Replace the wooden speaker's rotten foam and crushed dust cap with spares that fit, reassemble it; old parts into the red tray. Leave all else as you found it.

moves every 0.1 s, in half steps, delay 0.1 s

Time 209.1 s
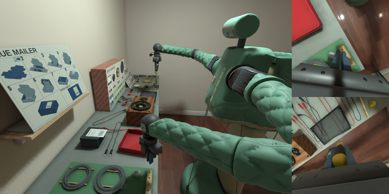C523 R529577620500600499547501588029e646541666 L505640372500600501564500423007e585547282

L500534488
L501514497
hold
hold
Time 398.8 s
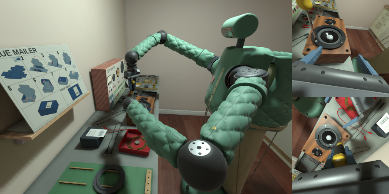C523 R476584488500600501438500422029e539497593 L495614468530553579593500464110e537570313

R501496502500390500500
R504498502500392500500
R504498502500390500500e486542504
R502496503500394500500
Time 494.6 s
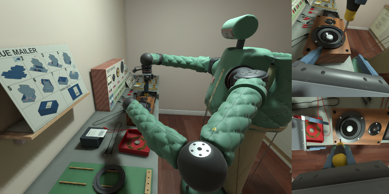C523 R501587484500600500500500600029e534547605 L495614468530553579593500464110e537571313

R504502502500606500500
R504502502500608500500e500498500
R504502502500606500500
R504502502500604500500
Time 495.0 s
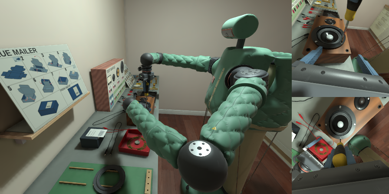C523 R501587484500600500579500561029e535544605 L495614468530553579593500464110e537571313

R504502502500606500500
R504502502500606500500e499496498
R504502502500606500500
R504502502500606500500
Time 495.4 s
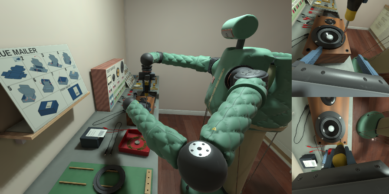C523 R502587484500600500599500487029e535542606 L495614468530553579593500464110e537571313

R504502502500608500500
R504502502500608500500e499492498
R503502501500608500500
R503502501500608500500
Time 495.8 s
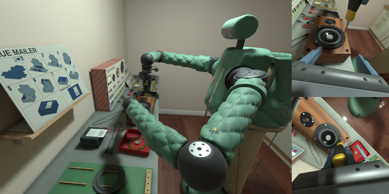C523 R502587484500600500568500426029e535540606 L495614468530553579593500464110e537571313

R503502501500608500500
R504502502500608500500
R504502502500612500500e499494498
R504502502500612500500
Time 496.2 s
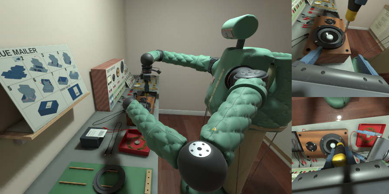C523 R502587484500600500482500402029e535537605 L495614468530553579593500464110e537571313

R503502501500612500500
R503502501500604500500
R501502502500574500500
R504498502500500500500
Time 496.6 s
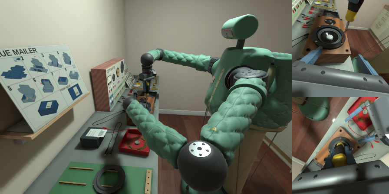C523 R502587484500600501427500432029e535535605 L495614468530553579593500464110e537571313

R504498502
hold
hold
hold
R503494501
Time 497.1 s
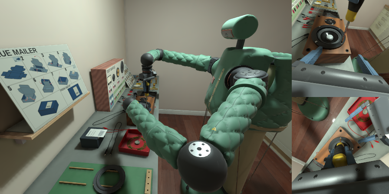C523 R502587484500600501431500427029e535536605 L495614468530553579593500464110e537571313

R501484502
R502472503500496500500
R506474506497480502500
R509484511491458505500
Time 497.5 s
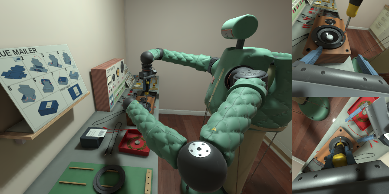C523 R502583484499600500436499423029e536534606 L495614468530553579593500464110e537571313

R511488519487430510500
R511486522486412515500e529530545
R512486521488404519500e530528543
R512486516488400523500e531530540
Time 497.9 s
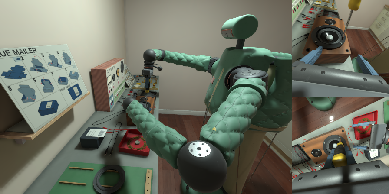C523 R503581488493599489484488402029e540538613 L495614468530553579593500464110e537571313

R508488514490402527500
R507492512492406530500 L502496499500500500460
R506498510493406532500 L501490495498500501500
R507498508495406535500e528538532 L500478484497502502500
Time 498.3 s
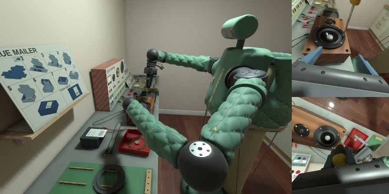C523 R505579491485595473564489424029e550546624 L495614467530553579593500465090e538570313

R506500506498408540500e527530530 L498458469495504503500
R505504504500410544500e529534529 L498440457493506504490
R504508500501410546500 L499426463489508504500
R501508497502410550500e527534521 L500414481487508505500
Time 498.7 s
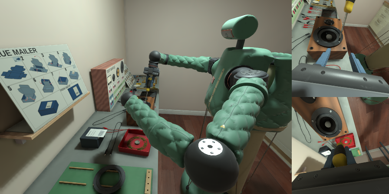C523 R505580491479590462596512475029e555550629 L494604460531557576592501461060e540566310

R500514496504412554500 L505424509487508505500
R499516494506414557500 L509438532487508505500
R498520489508416560500 L511452547489508504500
R496516489508424560500 L511458549492506502500
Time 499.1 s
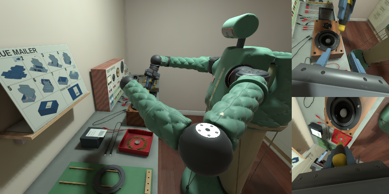C523 R505585489472580448573553543029e562559635 L495588464533566567589500455060e534555314

R497514488507438551500e513520511 L513464550493506504500
R499508491505458536500e508512505 L516474551493504504500e453482546
R502502496503478521500 L520490546495502503500e463486543
L520506542497502502500e469496537
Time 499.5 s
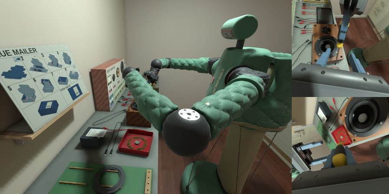C523 R504587487468574441536567565029e564562637 L498583475534570563588500452060e526551323

R504498500 L519520535
L517526529
L516528528
L516528528
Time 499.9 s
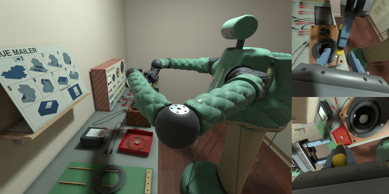C523 R504587487468574441536567565029e564562637 L501589482534571562588500452060e522552328

L515524521
L512516516500500500460
L508506509500500500460
L505502504501500502460
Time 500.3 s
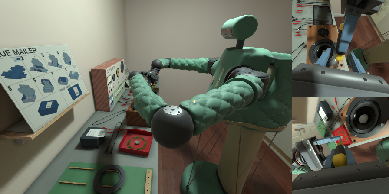C523 R504587487468574441536567565029e564562637 L503593486534571562588500452051e520554330

L503498501501500502460
L503498498500500500470
hold
hold
hold
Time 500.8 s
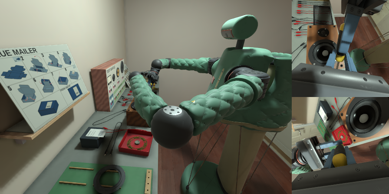C523 R504587487468574440536567565029e564562637 L503594486534571562588500452026e520554330

R500498500500500500529
hold
hold
L503496501
R503496501
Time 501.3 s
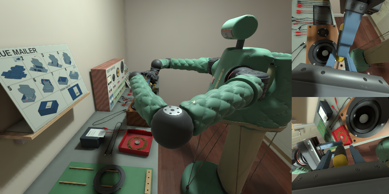C523 R504587487469574440536567565058e564562637 L503594486534571562588500452026e520554330

hold
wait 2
R504494502
R508484509
R516468523
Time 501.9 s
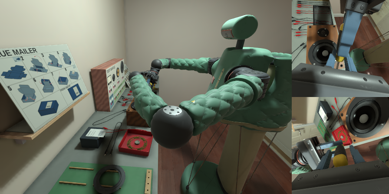C523 R504587488469574440536567565058e565562638 L503594486534571562588500452026e520554330

R522450538
R528440551 L503498494498502501500
R531432563502502499500 L500500484498506504500
R528450574503510494530e563470539 L497502467498512508500
